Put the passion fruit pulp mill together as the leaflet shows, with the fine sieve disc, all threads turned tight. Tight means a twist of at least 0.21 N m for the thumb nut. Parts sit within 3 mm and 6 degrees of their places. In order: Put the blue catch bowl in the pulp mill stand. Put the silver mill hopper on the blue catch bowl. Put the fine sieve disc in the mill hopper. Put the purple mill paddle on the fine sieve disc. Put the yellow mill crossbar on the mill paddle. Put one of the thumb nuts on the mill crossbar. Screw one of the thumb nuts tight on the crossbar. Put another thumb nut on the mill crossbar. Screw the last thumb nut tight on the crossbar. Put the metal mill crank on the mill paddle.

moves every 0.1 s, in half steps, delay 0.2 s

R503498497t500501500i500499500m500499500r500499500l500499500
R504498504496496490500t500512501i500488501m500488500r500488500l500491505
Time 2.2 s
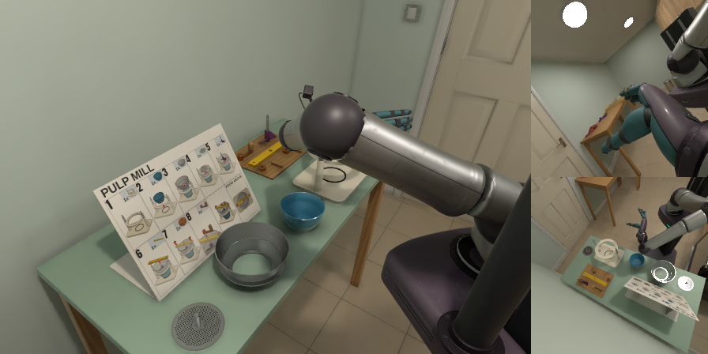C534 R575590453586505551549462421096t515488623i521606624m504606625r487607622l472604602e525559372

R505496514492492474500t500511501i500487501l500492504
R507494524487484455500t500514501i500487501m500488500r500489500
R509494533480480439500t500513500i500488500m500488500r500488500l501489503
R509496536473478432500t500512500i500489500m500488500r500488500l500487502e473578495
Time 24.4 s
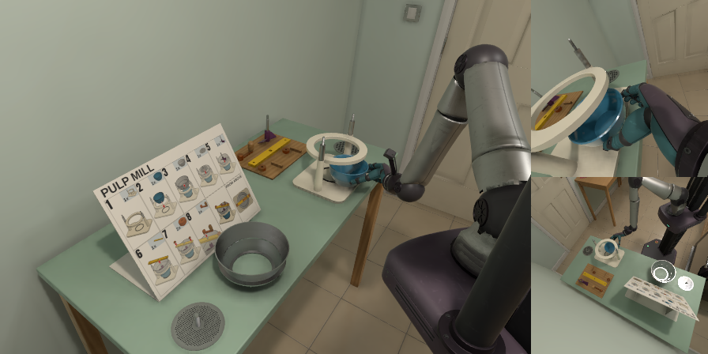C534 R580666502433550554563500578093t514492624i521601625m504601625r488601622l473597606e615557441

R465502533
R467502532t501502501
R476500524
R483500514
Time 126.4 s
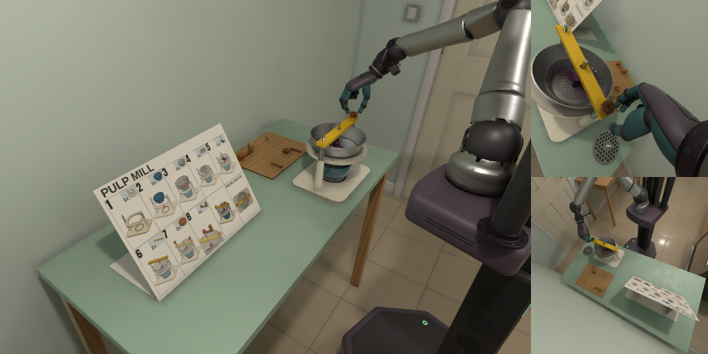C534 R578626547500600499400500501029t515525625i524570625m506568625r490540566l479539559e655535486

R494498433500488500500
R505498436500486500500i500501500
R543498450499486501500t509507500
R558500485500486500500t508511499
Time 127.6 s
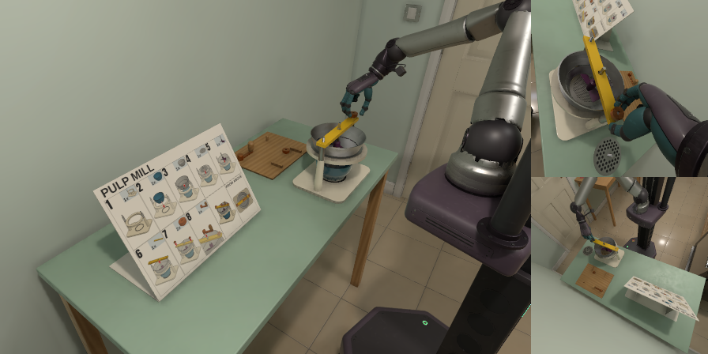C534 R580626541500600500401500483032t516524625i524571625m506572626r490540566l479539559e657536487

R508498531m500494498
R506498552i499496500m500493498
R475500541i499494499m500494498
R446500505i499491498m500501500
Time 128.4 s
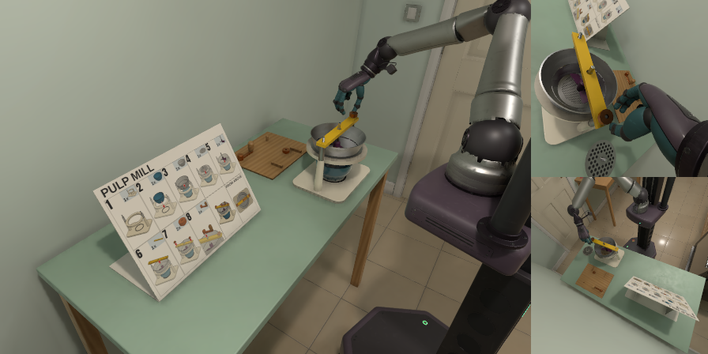C534 R574626544500600500401500484028t514524625i523566625m506568625r490540566l479539559e653539491

R526498444t508503500
R557500467t510510499
R552500511t506510499
R520500550t500502500
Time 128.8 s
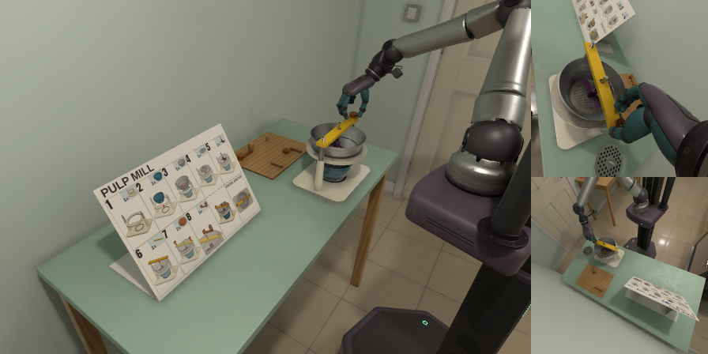C534 R577626535500600500401500484033t514521625i524569625m506569625r490540566l479539559e655534485

R496500576
R493500585
R469500552m500493498
R445500506t499499500i498493500m500498500
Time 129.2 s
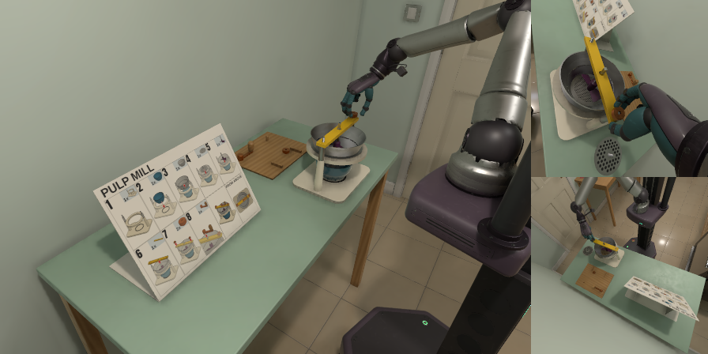C534 R580626544500600500401500483033t516525624i525575626m506571625r490540566l479539559e656538489

R454500464i499495500
R487498446i500499500m500501500
R505498439
R501498435t504501500
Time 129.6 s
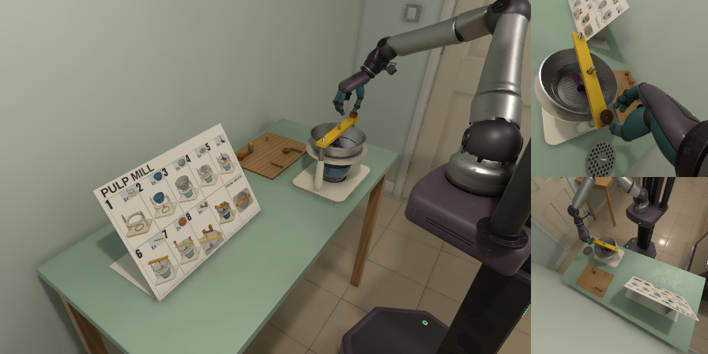C534 R574626544500600500401500484030t514524624i524569626m506569625r490540566l479539559e653539491

R526498444t508504500
R557500467t509510499
R554500512t506510499
R520500550t500502500
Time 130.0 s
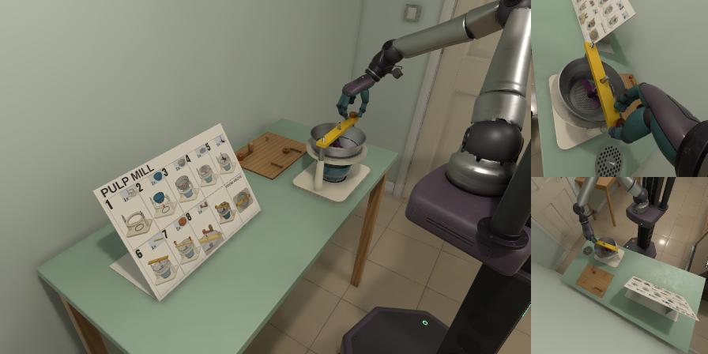C534 R577626535500600500401500484033t515521625i524569625m506569625r490540566l479539559e655534485

R496500576m500499500
R491500586t497498500m499494499
R469500552m499493499
R445500506t499499500i498493499
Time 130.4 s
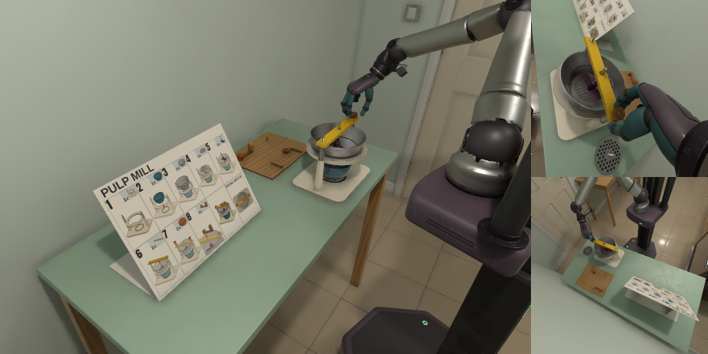C534 R580626544500600500401500483033t516525624i526575626m507571625r490540566l479539559e656538489

R454500464m500501500
R487498446m500501500
R504498438
R503498434t504501500i500501500
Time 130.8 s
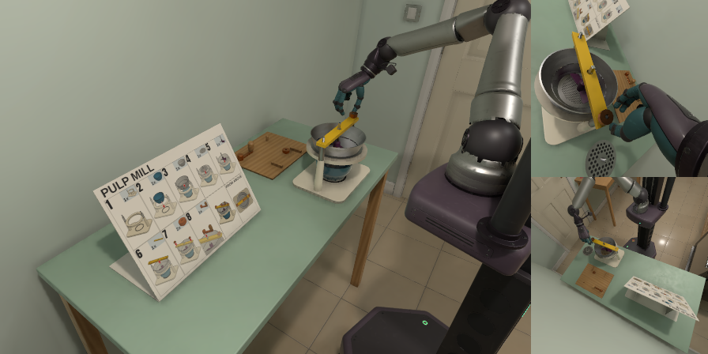C534 R574626544500600500401500484030t514524624i524569625m506569625r490540566l479539559e652539491

R526498444t508504500
R559500468t509510500
R552500514t505509499
R520500550t500502500
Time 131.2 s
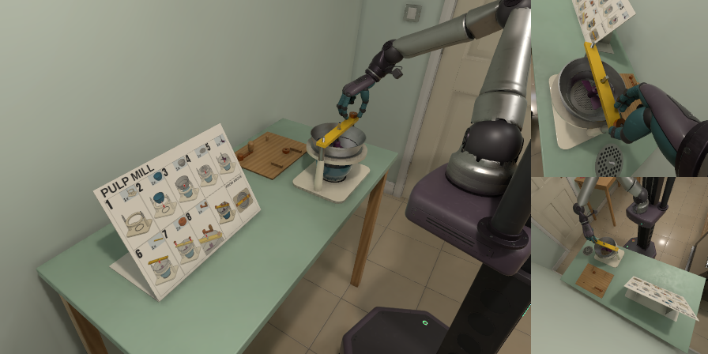C534 R579626534500600500401500484031t516523624i524570625m506569625r490540566l479539559e657533484

R496500576
R493500585t498499500m499494499
R469500552t499499500m499492498
R443500507t499499500i499492499m500498499
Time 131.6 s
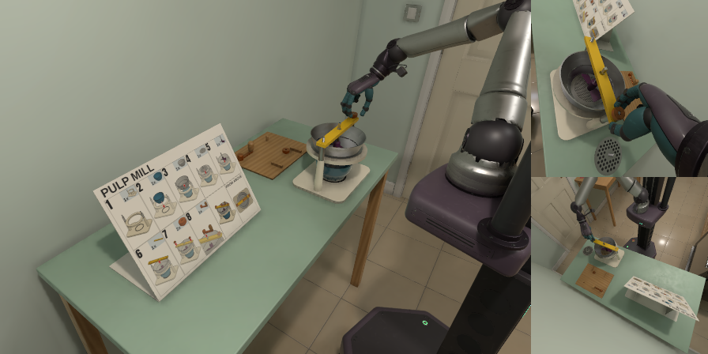C534 R580626544500600500401500483033t516525624i525576626m506571626r490540566l479539559e656538489

R454498464
R487498446i500499500m500501501
R504498438
R503500434
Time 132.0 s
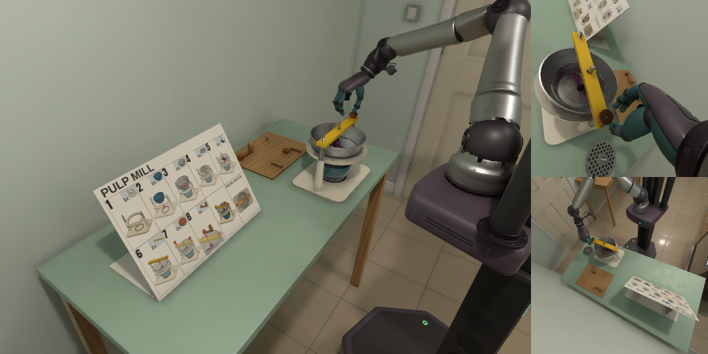C534 R574626544500600500401500484029t514524624i524568625m506569625r490540566l479539559e652539491

R526500444t508504500
R557500467t510510500
R552498514t505509499
R519498546t500502500
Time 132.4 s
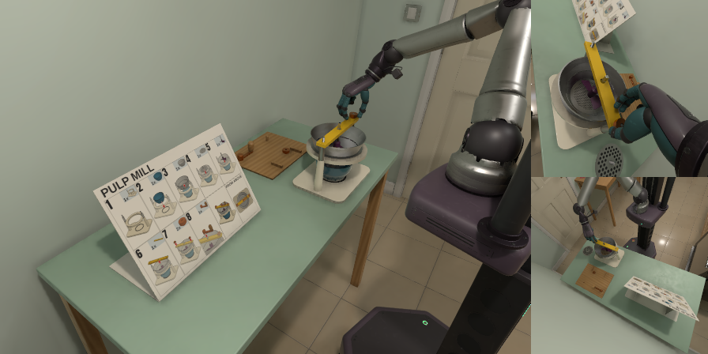C534 R577626535500600500401500484033t514521625i524569625m506569626r490540566l479539559e655534485

R492500547m500499499
Rt498499500
R500500511m499493498
Rm499494498
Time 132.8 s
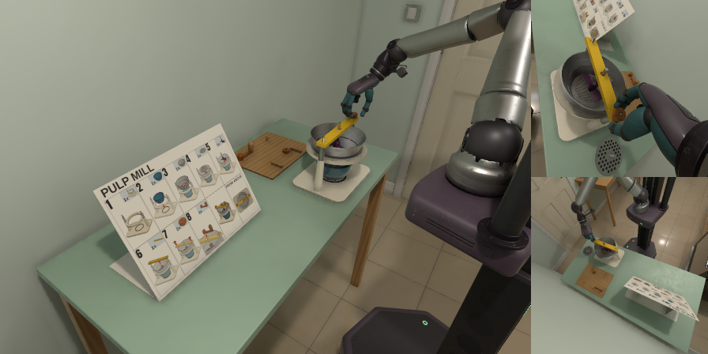C534 R580626540500600500401500483031t516525624i524570626m507573626r490540566l479539559e657536487

hold
Rm500494498
R507500519i499497500m500493498
R511500545
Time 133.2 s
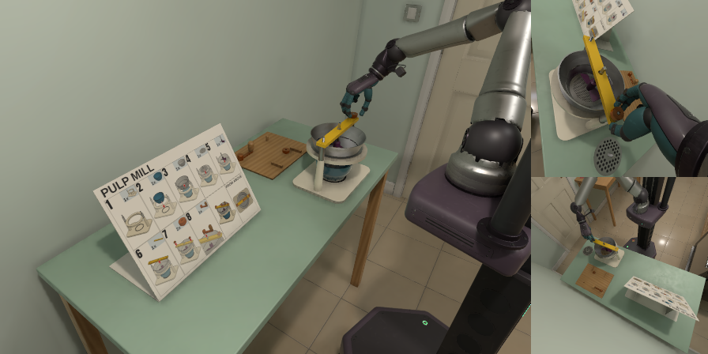C534 R580626541500600500401500483032t515525624i524571626m506572626r490540566l479539559e657536487

R493500551i499496499m500493498
R456502523i498492499
R445500483i498490498m500502501
R470498454i500498499m500504501
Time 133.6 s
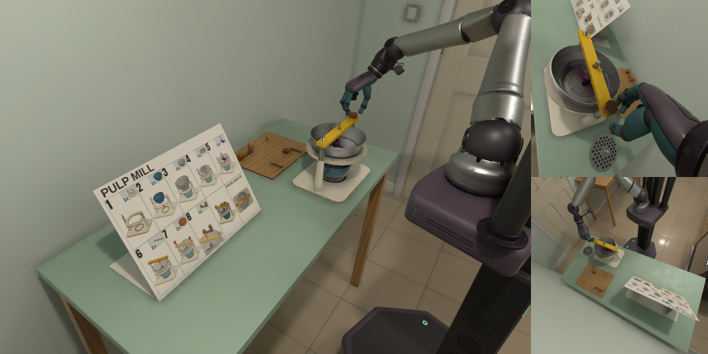C534 R579627547500600500401500484027t515525624i523569625m506565624r490540566l479539559e655539491

R500498442i501502500m500504501
R501498435
R512498438
R545498451t510506500
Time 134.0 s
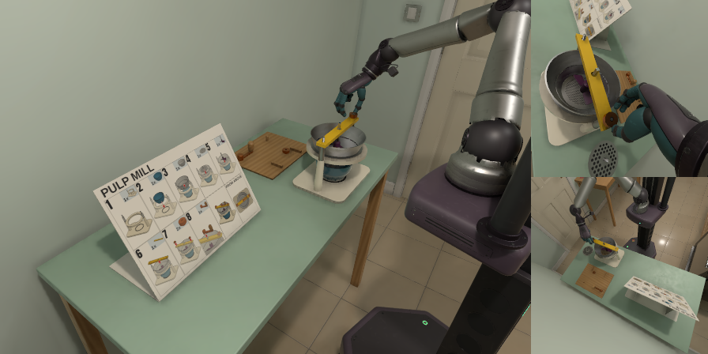C534 R576627540500600501401500484034t507519624i524568625m506569625r490540566l479539559e654536488

R560500487t511512499
R538500530t503505499
R505500565t499501500
R494500586t498499501
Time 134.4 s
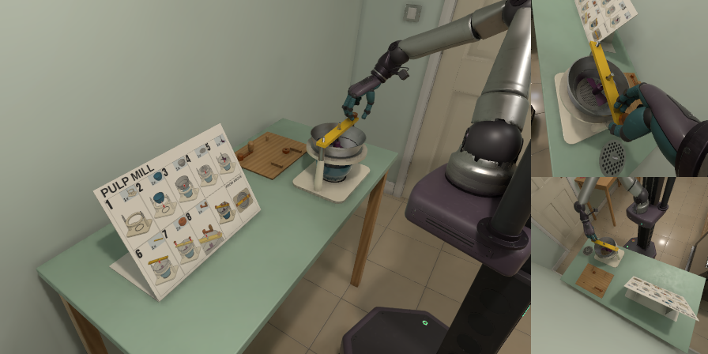C534 R582626535500600501401500484029t517525624i524569625m506570625r490540566l479539559e658533483

R482500576m498494499
R454500533t499499500m499494499
R447500485i498492499m500499500
R471498453i499498500
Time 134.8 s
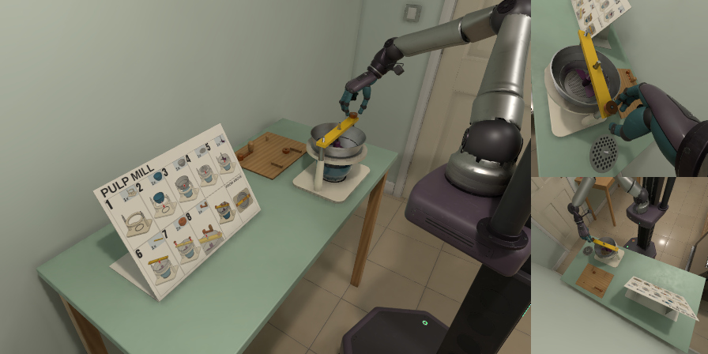C534 R579627547500600500401500484030t516524625i524571625m506569625r490540566l479539559e654539491

R500498442
R501498435i500501500
R511498439t506503500
R545498451t510507500
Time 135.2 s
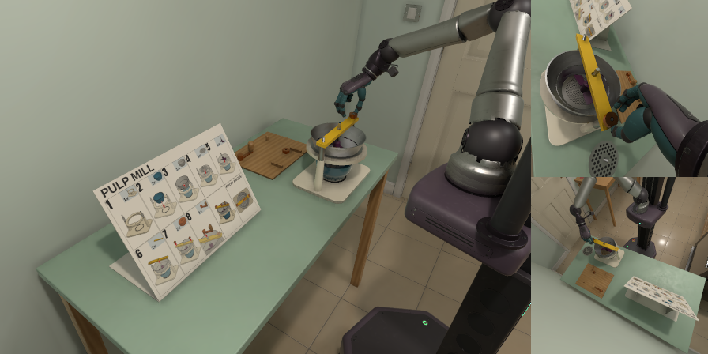C534 R575627541500600501401500484033t509520624i523569625m506569625r490540566l479539559e653537489

R558498483t514513500
R538498530t504506499
R496500548t499501500
R474502539t498498500
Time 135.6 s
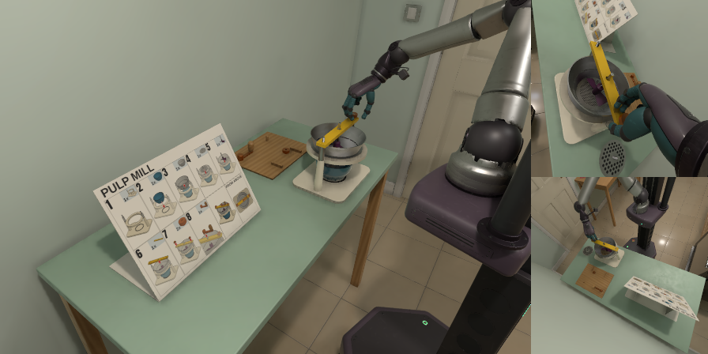C534 R582626535500600501401500484029t517525624i523569625m506570625r490540566l479539559e658533483

R478500521m499494498
Rt499499500m499496499
Rm500499500
hold
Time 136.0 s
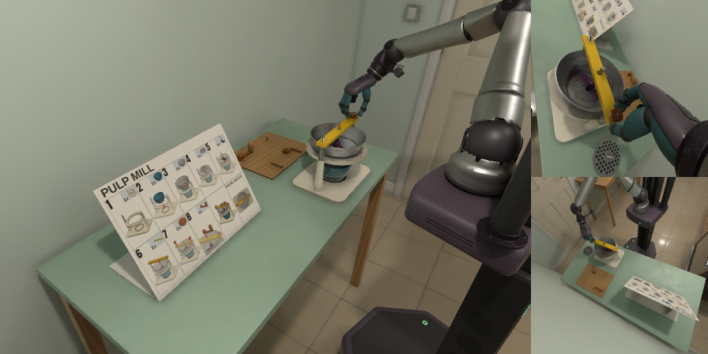C534 R579627541500600500401500484030t516524624i523570625m506569625r490540566l479539559e656536487

R499500499m500501500
hold
hold
hold
Rt500504500i500495500m500496500
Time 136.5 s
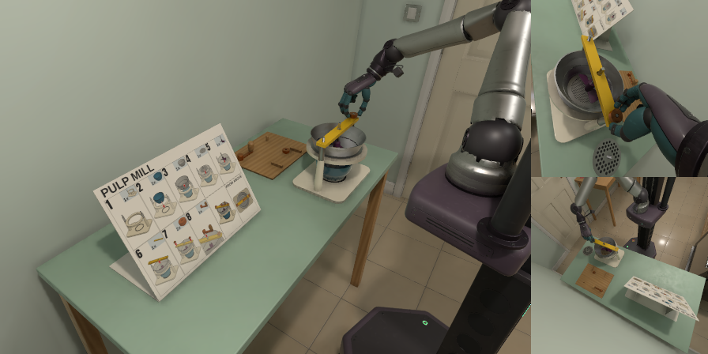C534 R578627541500600500401500484030t515524624i523570625m506569625r490540566l479539559e655536487

hold
Rt500504500i500495500m500496500
Rt500499500i501500500m500496500
Rm500495500
Rt500507498i499496499m500498499
Rt501520495i498490498m500494497r500501498l500500498
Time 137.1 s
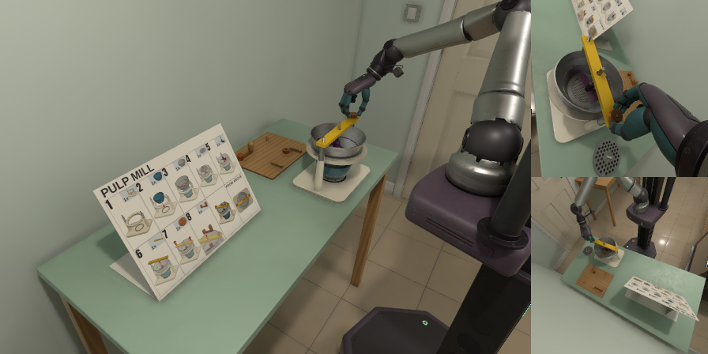C534 R578627541500600500401500484025t515525624i524567626m506564626r490540566l479539559e655536488

Rt502521494i498490497m500493496r500500497
R500498497500502500500t502522494i499490497m500491497l501500497
R500500497500514500500t502522493i499489496m500491496r500500497
R501500496500530500500r500500497l501501498
R501500496500540500500i498489497l500500498
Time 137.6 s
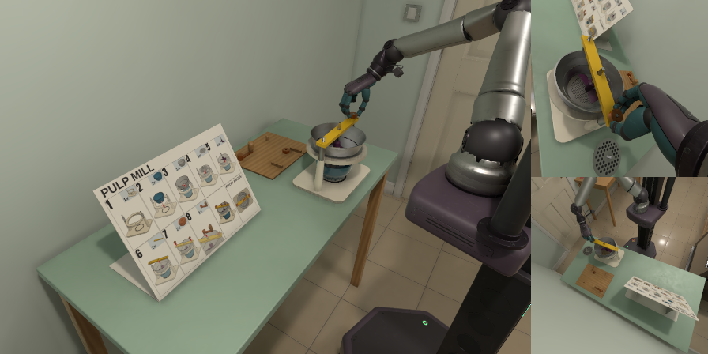C534 R578627541500600500401500484021t515528624i524565625m506564625r490540563l479539557e655536487

R501500496500546500500r500500497l500500498
R503500497500546500500
R501500499500546500500t507525491i497488496m499489495r500501497l500501498
R501500499500546500500t509527490i497486495m499487495l500501498
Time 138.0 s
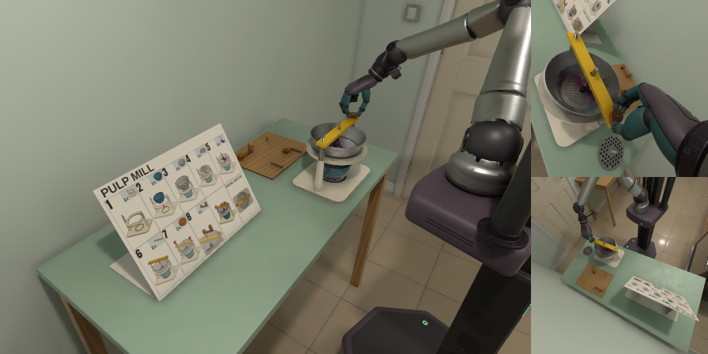C534 R578627540500600500400500507020t511529624i525564625m506564625r490540560l479540554e654531482

R501500496500546500500t510530488i497484494m499486494l500501498
R501498496500546500500t511529489m500488495r499501499
R501498496501546499500l500501499
R501500496501546499500t513528489r500501499l500501499
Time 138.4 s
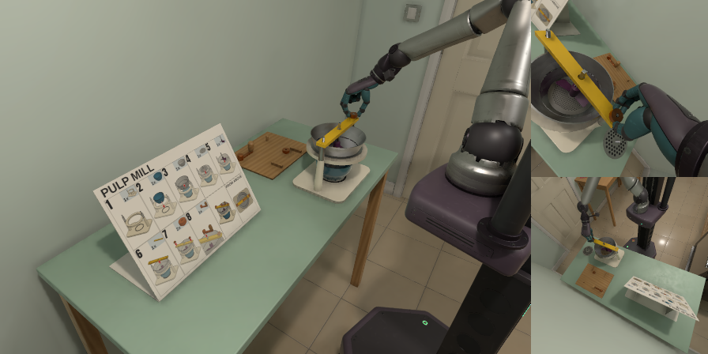C534 R579627541500600499406500533018t509530623i525564625m506563624r490541557l478541552e650525476

R500500494501544499500t514527490i497486495r500501499
R501498496500532500500
Rt516525491r500501499
Rt517525491i496487496m499488495
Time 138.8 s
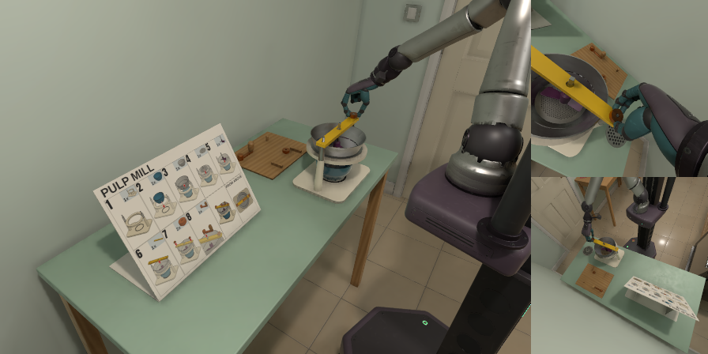C534 R579627541500600500416500554018t508531623i525563625m507564624r490542556l478542551e645521472

Rt517524491
Rt518524491
Rt518523491
Rt509512497i499493498m499494498
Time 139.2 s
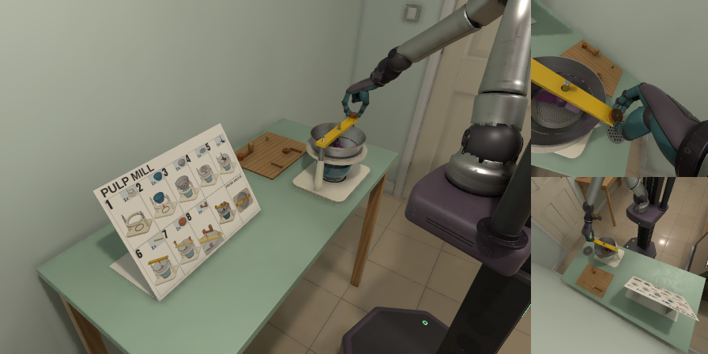C534 R579627541500600500420500560018t509531623i524564625m507564624r490543556l478542551e643520471

Rt499500500i500499500m500499500
Rt499498500i500502500m500502500
R499500496t500496500i500504500m500504500
Rt502491500i500509500m500509500r500499502l500499501
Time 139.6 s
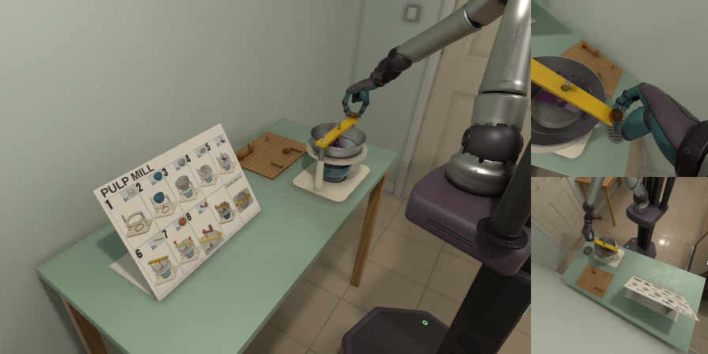C534 R579627541500600500420500560021t509529624i525565626m507565625r490543556l478542551e643520470

Rt504491501i499508500m500510500r500498506l501497503
Rt504495501i499504500m500505500r500499504l500499504
R501498499t504499501r500499503l500499503
Rr500499505l500501504
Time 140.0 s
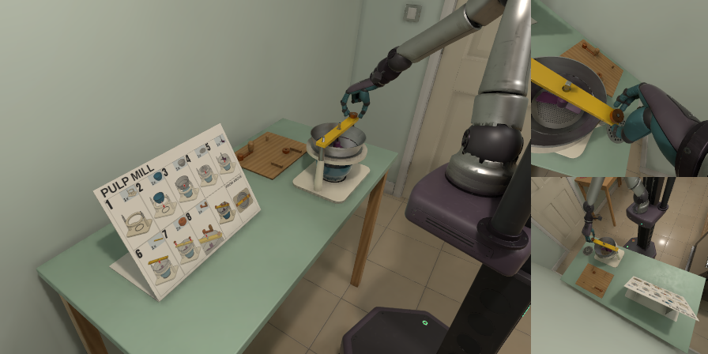C534 R578627540500600499420500560036t511522624i524573626m507573625r490541558l478540552e643520471

Rl501499504
Rr500500504l501499504
hold
hold
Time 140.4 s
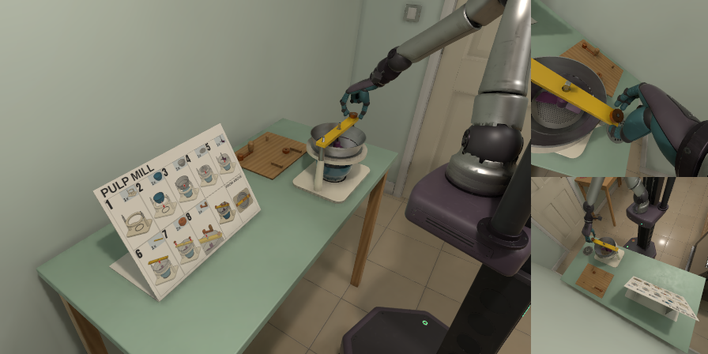C534 R578627540500600499420500560038t514520625i524573626m507574625r490540564l478540557e642520471

R501500499500478500500
R501498499501454501500
R503498500501432501500
R503498500501424501500
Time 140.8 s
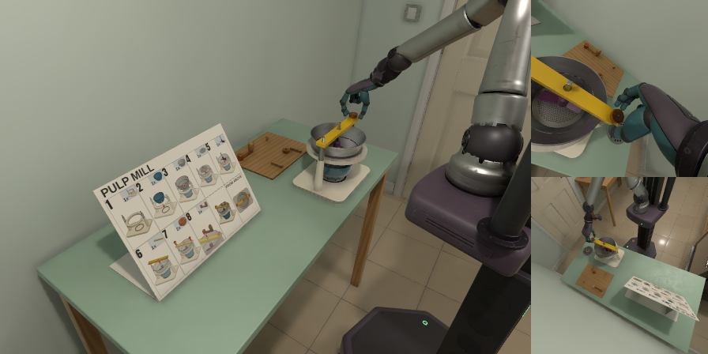C534 R578627540500600499417501555038t515520625i524573626m507574625r490540566l479539559e643520471

R503498500500428500500
R501500499500436500500
R501498499500452500500
R500498497500464500500
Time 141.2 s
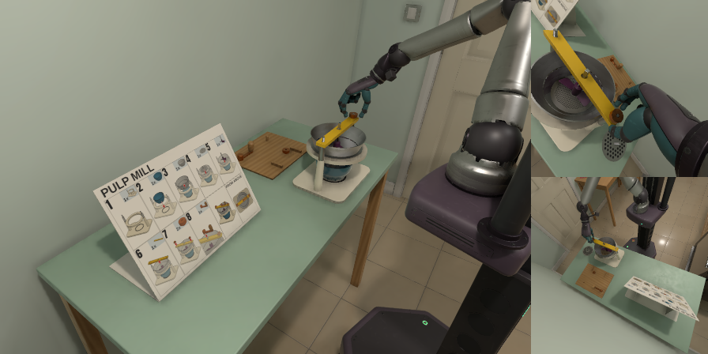C534 R579627541500600500401500516038t515520625i524573626m507574625r490540566l479539559e653529480

R500498497500478500500
R500500497500488500500
hold
R501498499500498500500
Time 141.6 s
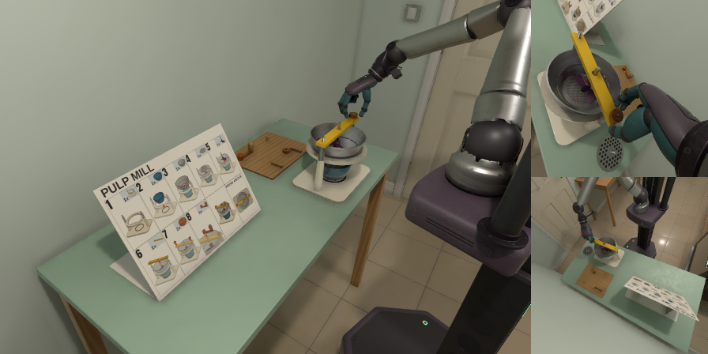C534 R579627540500600500400500496038t515520625i524573626m507574625r490540566l479539559e656534485

hold
hold
hold
Rt500507500i500494500m500495501
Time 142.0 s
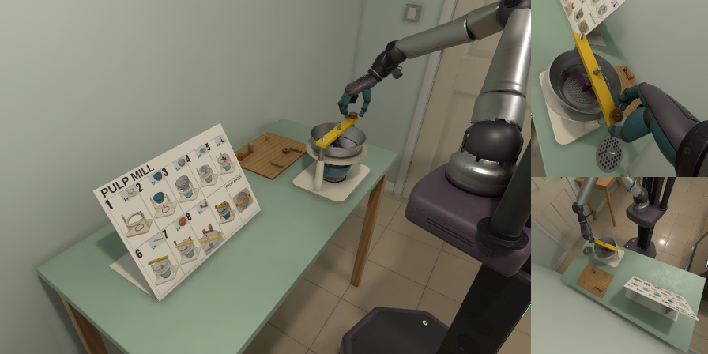C534 R579627541500600500400500494038t515520625i524573626m507574625r490540566l479539559e656534485

Rt500513500i500488500m500489501
Ri500488500m500488500
Rt500503500i500494500m500494500
R500500497t501507497i499495498m499497498
Rt502519494i498491497m499492496r500500498l500501498
